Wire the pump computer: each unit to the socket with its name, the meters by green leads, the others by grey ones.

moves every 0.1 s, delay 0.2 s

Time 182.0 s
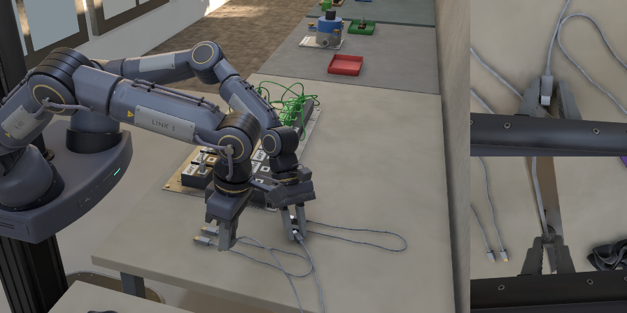C530 R491653425492600504460500408015e422578444 L532690473518587454406500465023e477610559

hold
L498498501
L495492505
L491485509499502500500
R498499501 L486483513499512500500
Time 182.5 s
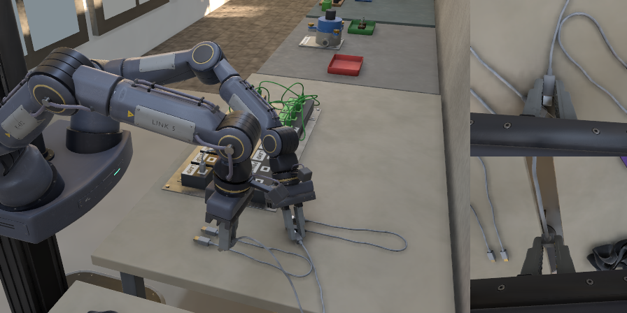C530 R491653425492600504460500408015e422578444 L532690473517587454406500465015e477610559

L481486516500524500500
L479493518500534500500e507518525
L477497519500541500500e507525518
L477500519500543500500e506527507
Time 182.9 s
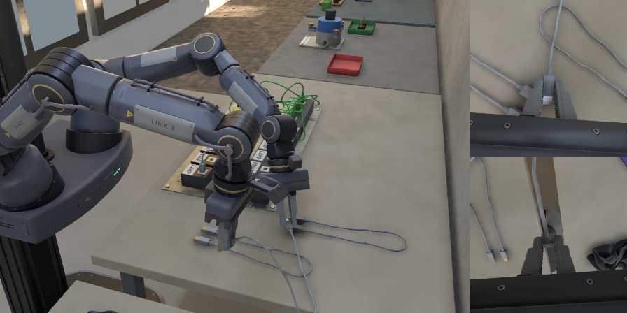C530 R491653425492600504460500408015e422578444 L526684479507587451401500487015e477607566

L477499519500543500500
L477500520500543500500
L478501521500541500500
L481506519500530500500
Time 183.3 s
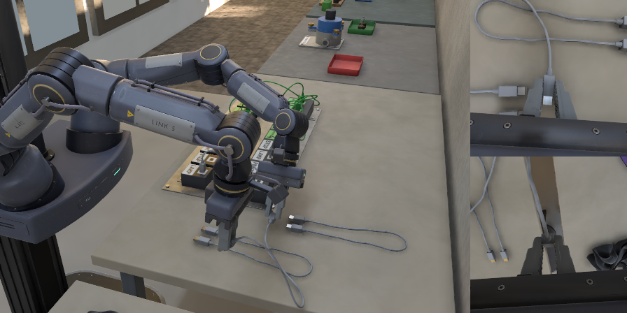C530 R491653425492600504460500408015e422578444 L517684487477587455411500546015e480616571

L484512516501518500500
L488514512501508500500
L492513508500503500512
L496507505
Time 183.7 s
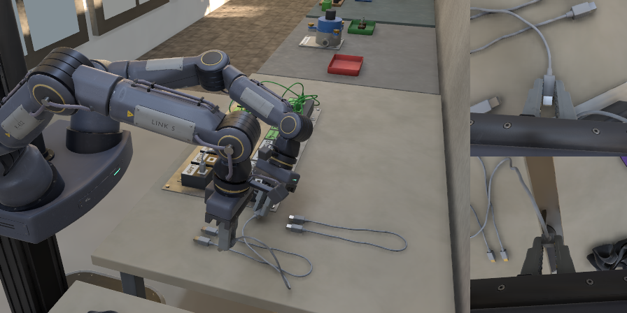C530 R491653426492600504460500408015e422578444 L510687494462587467434500575015e480620570

L498502502
hold
hold
hold
